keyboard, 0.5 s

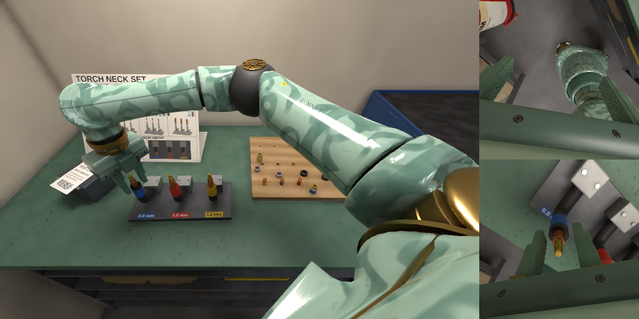R -262 382 311, 0 100 0, 57 0 82, 35. L -409 215 -46, 0 100 0, 77 0 64, 110. Base. Head -40 44. Camera 513, 0 69 72, 100 0 0

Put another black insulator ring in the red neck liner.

R> d27 r54 w8 e2
